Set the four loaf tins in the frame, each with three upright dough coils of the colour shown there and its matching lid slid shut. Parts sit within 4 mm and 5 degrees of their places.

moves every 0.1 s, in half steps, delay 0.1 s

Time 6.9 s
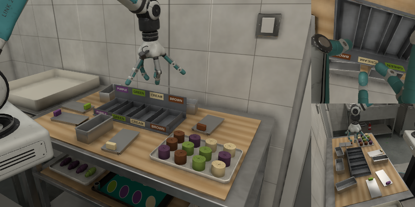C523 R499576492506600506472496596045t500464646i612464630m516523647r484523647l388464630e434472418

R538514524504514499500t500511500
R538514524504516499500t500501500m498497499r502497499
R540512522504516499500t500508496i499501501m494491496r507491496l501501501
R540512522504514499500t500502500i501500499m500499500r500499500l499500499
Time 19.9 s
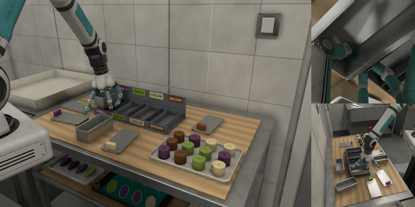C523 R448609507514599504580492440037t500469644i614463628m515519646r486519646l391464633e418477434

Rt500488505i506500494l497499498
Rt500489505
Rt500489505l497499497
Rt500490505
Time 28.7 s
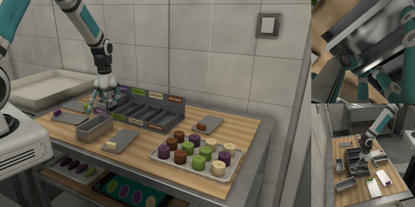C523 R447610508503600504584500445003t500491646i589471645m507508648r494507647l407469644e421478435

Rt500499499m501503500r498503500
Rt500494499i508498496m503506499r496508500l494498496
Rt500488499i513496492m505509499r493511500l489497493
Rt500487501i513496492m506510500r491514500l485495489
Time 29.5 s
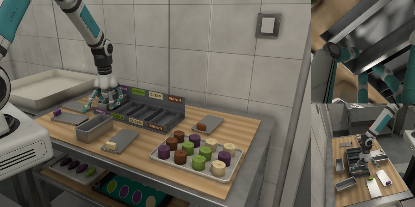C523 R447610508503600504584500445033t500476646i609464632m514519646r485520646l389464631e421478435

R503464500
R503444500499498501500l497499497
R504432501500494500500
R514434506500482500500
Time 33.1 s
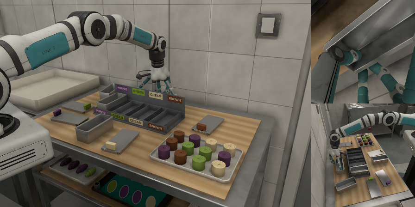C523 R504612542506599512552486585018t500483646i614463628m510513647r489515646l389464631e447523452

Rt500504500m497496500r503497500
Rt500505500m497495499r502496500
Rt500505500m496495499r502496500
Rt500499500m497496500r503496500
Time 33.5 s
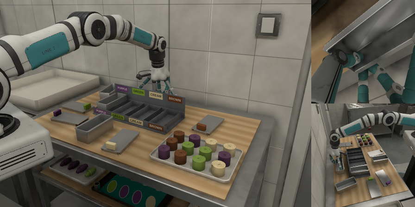C523 R504612542506599512552486585008t500488647i614463628m506508647r492511647l389464631e447523452

Rt500498500m496496502r503496500
Rm496495502r504496500
Rr504495500
Rr506494501
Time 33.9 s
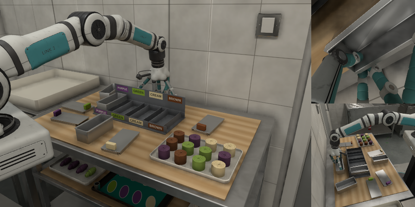C523 R504612542506599512552486585006t500486647i614463628m506505651r493508648l389464631e447523452

Rt500507496i498500502m493493494r506494495
Rt500517489i495501504m487484487r511487487l501500501
Rt500526482i492502507m481478480r515482479l504501503
R500502500t500526482i493502506m481478479r516484482l506502505
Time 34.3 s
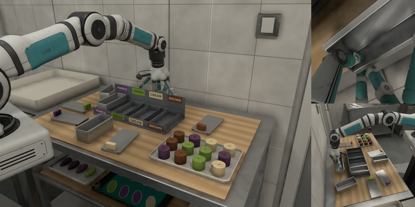C523 R504612542506599512552486585000t500489645i614463628m504502649r494502645l391465633e447523452

R501484499t500524483i494502505m482479480l506502505
R501462499i494502505l506502505
R501436499500508497500t500520486i494502505m483480483r514486486l506502505
R500418497501520501500i494502505m483481483l504501503
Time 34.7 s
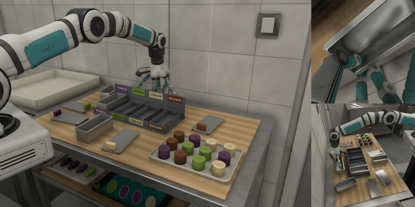C523 R504602542507599512555486582000t500490645i606466635m504503649r494503645l399467639e446519451

R501402490503532506500i494502505
R503394480504542507500t500522484i494502504m482478480r515484484
R504398459504546507500i494502504
R504410436506548508500i493502504r515484483
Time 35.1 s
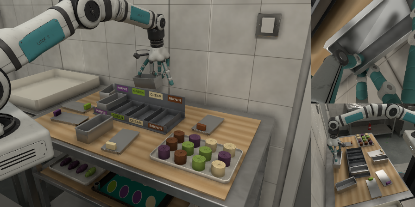C523 R504583538507599513575486565000t500490645i600468640m504503649r494503645l400467640e444505445

R506436414506548508500i493502504
R505460398504546510500i493502504m481478479
R504482390504546510500
R506494388504548510500i496501502
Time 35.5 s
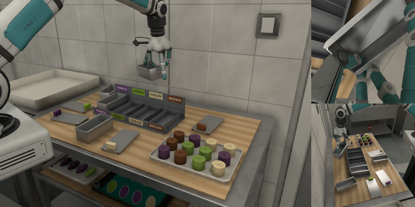C523 R504573518506599515593489534000t500490645i592470644m504502649r494503645l400467640e441484431

R507500387503548511500
R507500387503546511500
R507502387503546508500
R507504387503546508500
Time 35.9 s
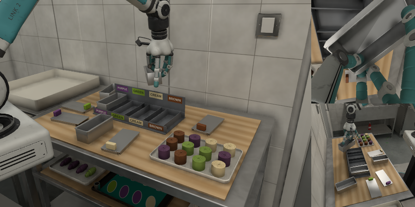C523 R505573493505599516600495499000t500490645i590470645m504502649r494503645l400467640e437472416

R507512390504546510500
R506524394503548511500
R508548409503546511500
R508568429503542508500
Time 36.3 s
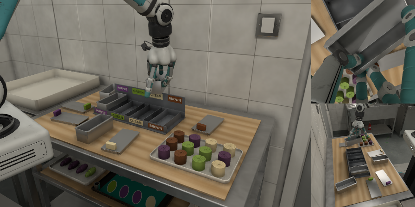C523 R505580469504598518592503461000t500490645i590470645m504502649r494503645l400467640e434467406

R505572458501536507500
R503562480501528507500t500521485i499501500
R503538494501516504500
hold
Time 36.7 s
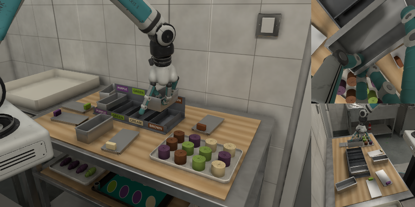C523 R505591465503598518584507446000t500490645i589471645m504502649r494502645l400467640e438469406

R503500500
hold
R504502501
R507512507494500500500
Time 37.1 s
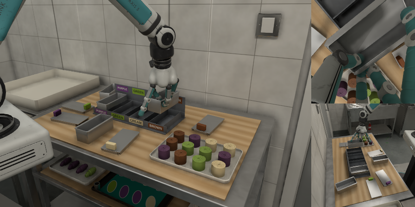C523 R505591465504598518584507446000t500490645i589471645m504502649r494502645l400467640e438469407

R511524514486502500500m481477478r515484483
R510538515487502502500
R510546513
R507542507499500501500
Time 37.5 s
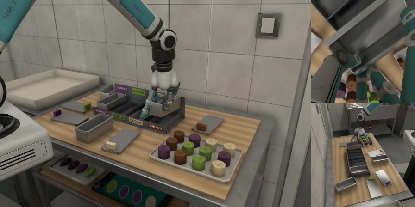C523 R507598468503599510583503445000t500489645i589471645m504502649r494502644l400467640e443474412

R504532504
R504522504
R504520504
R506524503503500500500
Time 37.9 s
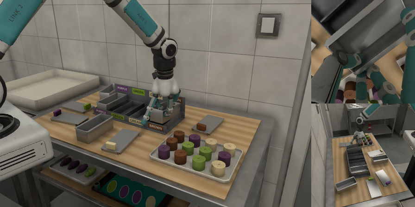C523 R507604469503600509583503445000t500489645i589471645m504502649r494502644l400467640e445477415

R504530501t500521486
R503530497
R501526499501500499500
R503518500
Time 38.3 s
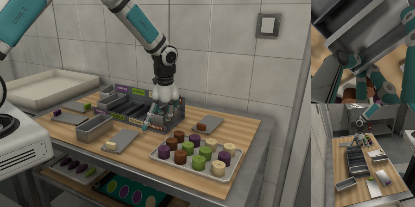C523 R508610468503599510583503445000t500489645i589471645m504502649r494502644l400467640e448479416

R504512501t500517489m484481483r513487487
Rt500507496m494493495r505495496
R503508500t500500499m500501500r500501500
Rt500500499m501502499
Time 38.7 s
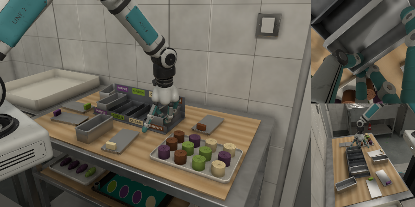C523 R508610468504599511583503445001t500487646i589471645m504502649r493502645l400467640e448479416

Rt500500499m502503498
Rr501501499
R501506501t500499499i502499499m503504499r500503499l499500499
R501504501t500494500i508497496m504508500r497508501l496499497
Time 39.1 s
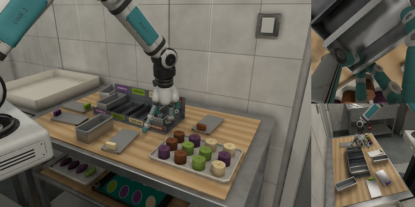C523 R508611469504599511583503445004t500486646i589471645m506504646r492504644l400467640e448479416

Rt500489500i515495491m509516501r494514501l495499496
Rt500488501i516495490m508515500r492519502l489497491
Rt500493501i514495490m506509500r495513502l490497492
Rt500498501i510497492r498505502l492497494
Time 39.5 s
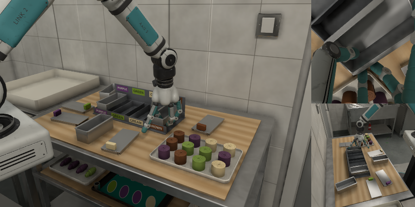C523 R508611469504599511583503445034t500474646i606466635m514519646r485521646l395466636e448479416

Rt500502501i506498495m501501501r500499501
R501504499t500502500i504499497l496498496
Rl496499496
Rm499500500
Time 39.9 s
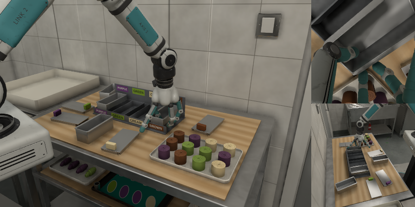C523 R507611469504599511583503445033t500475647i613463629m515520647r485520647l390464631e448479416

hold
R503492500t500497500m501502500r498502500
R503472500t500494500m504505500r496505500
R500448500t500491500m506508500r495508500
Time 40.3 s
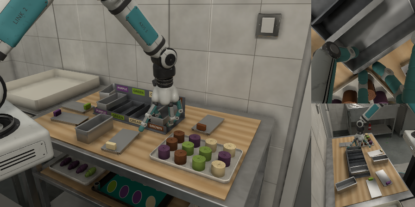C523 R507608469504599511583503445038t500473647i613464629m516522647r484521647l388464629e447478415

R492426500499498501500t500489500m507509500r494509500
R469422500496498501500t500489500m507509500r493510500
R436438502494498503500t500489500m507509500r493510500
R411460502494498503500t500489500m507510500r493510500
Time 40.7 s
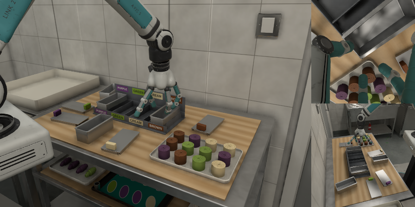C523 R500593469503600509584502446065t500459647i613464629m524532647r476533647l388464629e437470410

R400480503496498501500t500491500m506508500r494508500
R397492503496498501500
R394500503494498503500
R394502503494498503500
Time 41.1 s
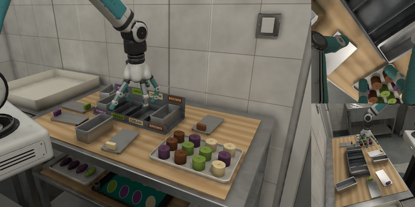C523 R477590469502600505585501447083t500450647i613464629m529540647r471540647l388464629e424463407

R394502503494498503500
R397504503496498504500
R400508503496496504500
R414514502
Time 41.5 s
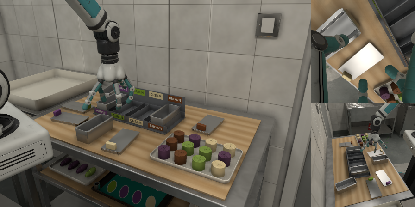C523 R454591470501600502586500449084t500450647i613464629m529540647r471540647l388464629e415460404

R435520501497498503500
R460520500497500503500
R484512502
hold
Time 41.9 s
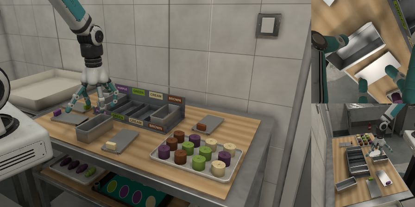C523 R444594470500600500586500449084t500450647i613464629m529540647r471540647l388464629e412460405

hold
hold
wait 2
R504500501
hold
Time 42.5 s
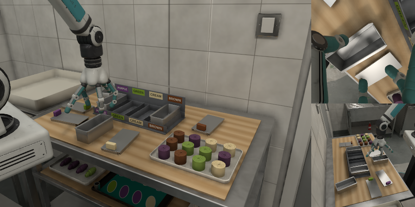C523 R444594470500600500586500449084t500450647i613464629m529540647r471540647l388464629e413460404

hold
hold
R503534500
R503564500
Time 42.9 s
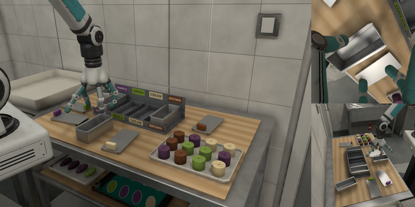C523 R444596470500600500586500449084t500450647i613464629m529540647r471540647l388464629e413461406

R503574500
R503564500t500502500m498498500r501499500
R501550499500500500500t500505500m497496500r503496500
R501534499t500505500m497496500
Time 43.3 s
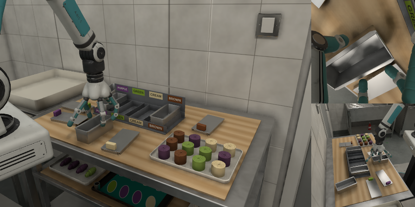C523 R444610470500600500586500449080t500452647i613464629m528539647r471539647l388464629e418465416

R503518500t500505500m497496500r503496500
Rt500505500m496495500r503496500
Rt500505500r503496500
Rt500505500m496495500r503496500
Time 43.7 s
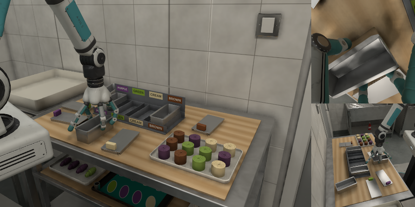C523 R444612470500600500586500449067t500459647i613464629m524533647r475534647l388464629e419466417

Rt500505500m497495500r503496500
Rt500501500m499499500r503496500
Rt500502499m499498499r501499499
Rt500508497i499500501m496494497r503495498l502500502
Rt500515495i496501504m493489496r506492497l505501504
Rt500518494i493502506m491487495r508489496l506502505
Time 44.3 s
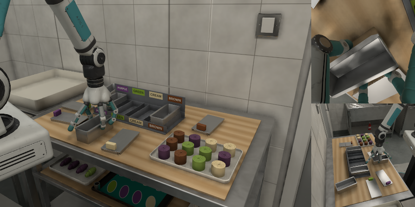C523 R444612470500600500586500449061t500461646i612464630m522531647r477532646l388464630e419466417

R504496499t500516494i493502506r507489496l506502505
R504478499i494502505m492486495r506488496l506502505
R503456500i494502505m493486495l506502505
R507432507i494502504l506502504
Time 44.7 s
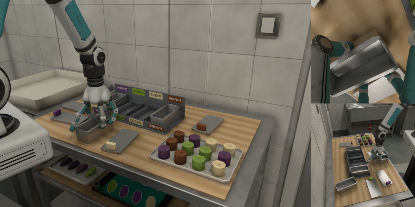C523 R444609470500600500586500449059t500463646i605466636m521532647r479531646l395466635e417464414

R514416517499502501500i496501503l506502504
R529418539
R542430560499502501500i497501502m494485495r505488496l506502504
R552454579499502501500i499500500
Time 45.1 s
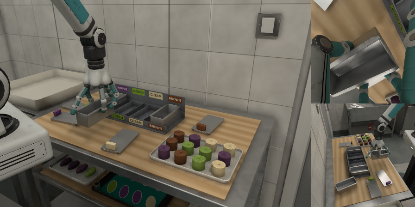C523 R447592476500600500586500448059t500463646i600467640m521532647r479531646l396466636e415462409

R558474587499502501500
R560492590499502501500i499501501r504488496l507502504
R562500588499502501500i495502503
R559506586i496502502
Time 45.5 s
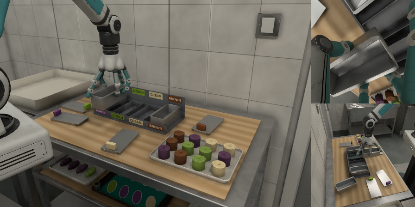C523 R459587494499600498585500447059t500462646i599468641m522531647r479531646l396467636e423470422

R555510581500502500500i499500500m494485495
R545518563i498500501
R532524542i496501502r503487496
R517516520
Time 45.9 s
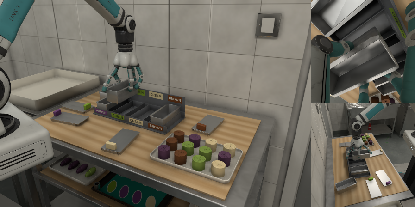C523 R470590510498600497584500446059t500462646i594469643m522531647r479531646l396467636e429479433

hold
R503500500
Ri498501501m495485495
R501504501497502500500
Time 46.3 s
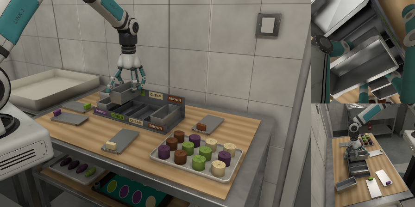C523 R471591511499600498584500446059t500462646i591470644m522531647r479531646l396467636e430480433

R503516506493502501500
R506532514487502504500
R510544515486502506500
R511546514489500506500
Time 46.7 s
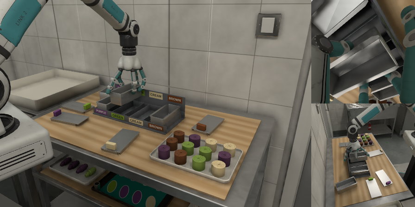C523 R471596513497600492583498445059t500462646i590471645m522531647r479531646l396467636e432487439

R507540507494500503500r502487496
R506532503
R506522503
R506518503
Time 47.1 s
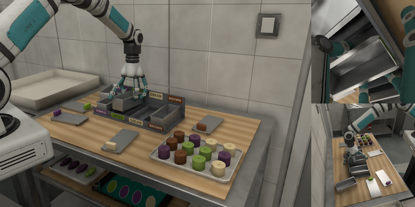C523 R472604515495599488583497445059t500462646i590471645m522531647r479531646l396467636e434493443

R503518500504500499500
R500520497506500497500m495485495r501486496
R499520496507500496500
R499520496507500496500
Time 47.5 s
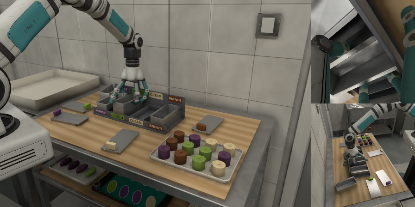C523 R472608515497600491583497445059t500462646i590471645m522531647r479531646l396467636e434492443

R500514497506500497500
R501510499t500512496m496489496r503491497l505501503
Rt500504499m499496499r500496499l502500501
R501500499500500500500t500499500m501500500r499500500l500500501
